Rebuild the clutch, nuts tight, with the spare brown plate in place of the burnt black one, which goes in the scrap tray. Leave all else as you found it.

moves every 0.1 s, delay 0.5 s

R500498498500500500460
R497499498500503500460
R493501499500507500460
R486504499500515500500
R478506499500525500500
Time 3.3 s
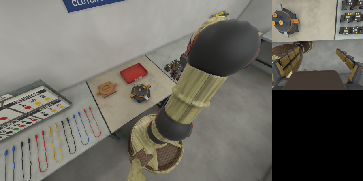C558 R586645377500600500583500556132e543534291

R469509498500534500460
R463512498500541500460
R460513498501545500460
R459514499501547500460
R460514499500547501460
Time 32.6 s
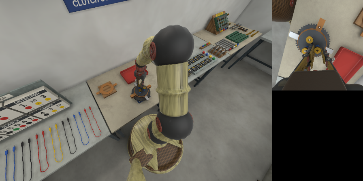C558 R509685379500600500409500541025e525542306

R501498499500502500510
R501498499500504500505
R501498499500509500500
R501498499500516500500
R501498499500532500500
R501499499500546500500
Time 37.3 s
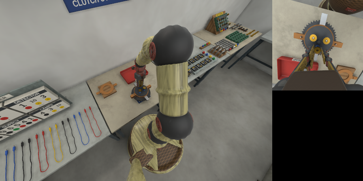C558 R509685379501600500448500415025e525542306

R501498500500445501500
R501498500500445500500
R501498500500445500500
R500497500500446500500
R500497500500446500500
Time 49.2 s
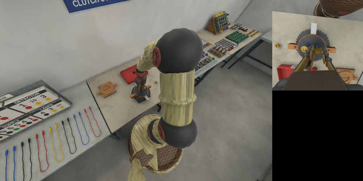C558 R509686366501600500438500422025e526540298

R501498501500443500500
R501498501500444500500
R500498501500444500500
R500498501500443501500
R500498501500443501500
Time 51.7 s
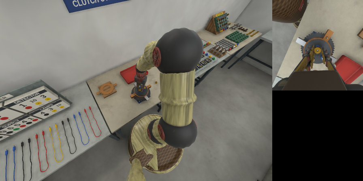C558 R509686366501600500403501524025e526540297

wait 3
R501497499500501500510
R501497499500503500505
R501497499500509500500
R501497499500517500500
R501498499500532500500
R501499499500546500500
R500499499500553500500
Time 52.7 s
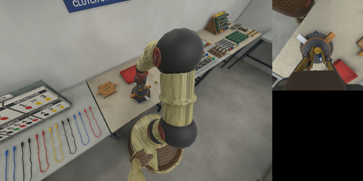C558 R510686366501600500402501521025e526540297

R500499499500555500500
R501499499500555500500
R501499499500555500500
R501499499500555500500
R501498499500554499500
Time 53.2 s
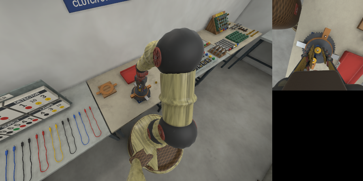C558 R510686366500600500428500569030e526540297

R501498499500554499500
R500499499500555500500
R500499499500555500500
R501499499500555500500
R501498500500555500500
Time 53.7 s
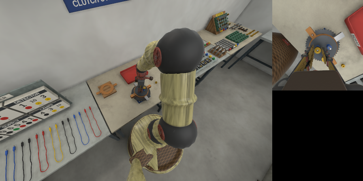C558 R510686366499600500521500598030e526540297

R501498499500555500500
R500498499500555499500
R500499499500555499500
R500499499500554500500
R501499499501554500500
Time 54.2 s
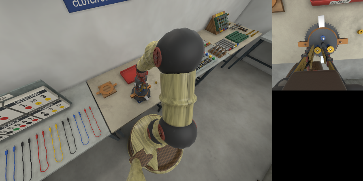C558 R510686366500600500590500544030e526540297

R501498499501555500500
R500498499500555500500
R500499499500555500500
R501499500500555500500
R501499499500555500500
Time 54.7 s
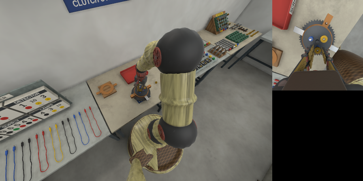C558 R510686366500600500585500447030e526540297

R501498499500555500500
R500499499500555500500
R500498499500551500500
R500499499500532499500
hold
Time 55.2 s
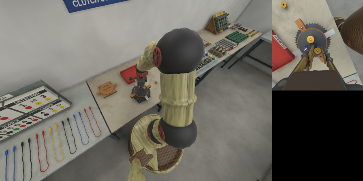C558 R510686366500600500500500400030e526540297

R501499499500502500500
hold
hold
R500498499501498500489
R500498499501496500500
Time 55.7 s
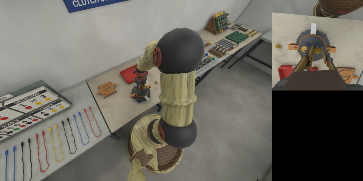C558 R509686366501600500422500438030e526540297

R501499499500491500500
R501499500500483500500
R500499500500468500500
R501498500500454500500
R501498500500447500500
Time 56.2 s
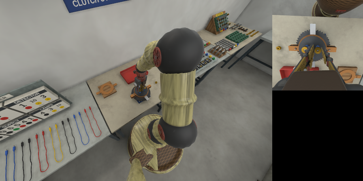C558 R509686366500600500422500437030e526540297

R501498500500445501500
R501498500500445501490
R501498500500445500500
R501498500500445500500
R501498500500445500500
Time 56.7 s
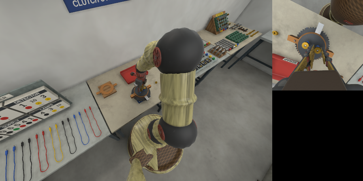C558 R510686366501600500467500406025e526540297

R501498500500446500500
R500498499500446501500
R500498499500445501500
R500498499500445500500
R500498499500445500500
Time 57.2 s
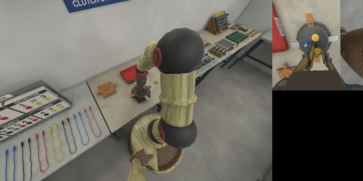C558 R510686366500600500555500416025e526540297

R501498499500445501500
R501498499500445501500
R501498499500445500500
R501498499499445500500
R501498499499445500500
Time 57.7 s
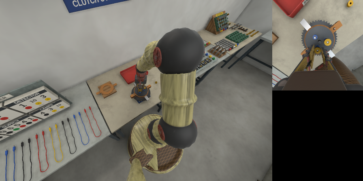C558 R509686366500600500599500512025e526540297

R501498499500445500500
R501498499500445500500
R501498499499446500500
R501498499499446500500
R501498499499445500500
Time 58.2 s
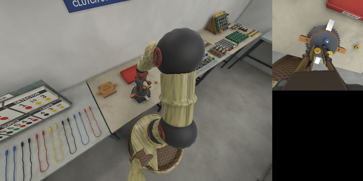C558 R510686366500600500551500586025e526540297

R501498499500445500500
R501498499500445500500
R501498499500449500500
R501498499500467500500
hold
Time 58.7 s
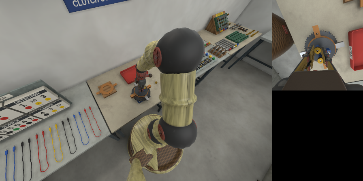C558 R510686366500600500455500589025e526540297

hold
hold
R501498500500502500510
R501498500500504500505
R501498500500509500500
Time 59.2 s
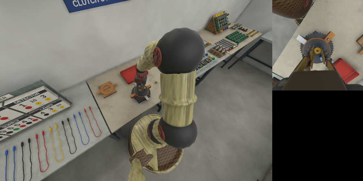C558 R510686366500600500402500522025e526540297

R501498500500516500500
R501498499500532500500
R501498499500546500500
R501499499500553500500
R501499499500555500500
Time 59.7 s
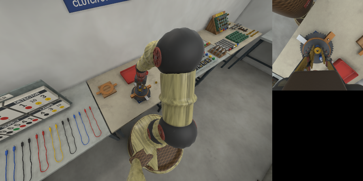C558 R509686366500600500404500527025e526540297

R501499499500555500500
R501499499500555500500
R500499499500555500500
R500498499500555500500
R501498499500554500500
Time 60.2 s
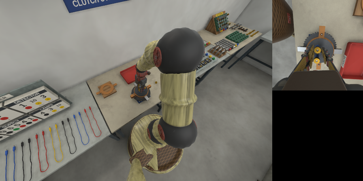C558 R510685366500600500452500588030e526540297

R501499499500554500500
R501499499500555500500
R500499499500555500500
R500498499500555500500
R501498499500555500500
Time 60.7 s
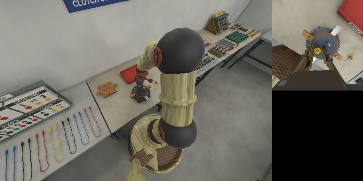C558 R510685366499600500549500587030e526540297

R501498499500555500500
R501499499500554500500
R500499499500554500500
R500499499500555500500
R501498499500555500500
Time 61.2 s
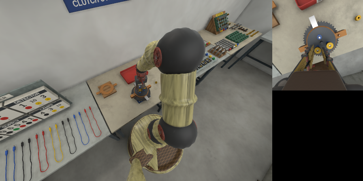C558 R510685366500600501600500504030e526540296

R501498499500555500500
R501499499500555500500
R500499499500555500500
R500499500500555500500
R500498500500554500500
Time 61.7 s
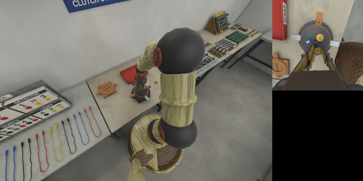C558 R510685366500600500557500418030e526540297

R501498499500554500500
R501499499500551500500
R501499499500533499500
hold
hold
